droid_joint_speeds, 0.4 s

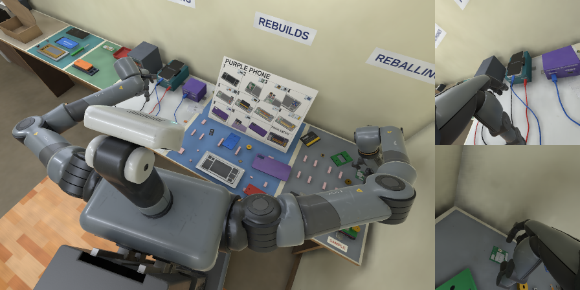R joints 65 84 -90 58 -105 76 -72, 493 -650 31, 1 1 -100, -40 -92 -2, 25, tips 17 18 109, 27 75 110, 6 44 75, -13 40 66. L joints 24 77 -26 118 47 -76 65, 580 359 142, -1 0 -100, -93 -37 1, 96, tips 17 13 122, 29 -106 123, 6 -107 125, -18 -107 121. Torso joints 622. Base. Camera -36 -150 843, 51 14 -85, 28 -96 1

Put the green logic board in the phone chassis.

[0.00, -0.03, -0.01, -0.02, -0.02, 0.01, 0.00, 0.83, 0.000, 0.012, -0.003, -0.002, -0.014, -0.003, 0.000, 0.000, 0.000, 0.000, 0.000, 0.000, 0.00, 0.00, 0.00, 0.00, 0.00, 0.00, 0.00, 0.00, 0.000, 0.000, 0.000, 0.000, 0.000, 0.000, 0.000, 0.000, 0.000, 0.000, 0.000, 0.000, 0.000, 0.000, 0.000, 0.000]
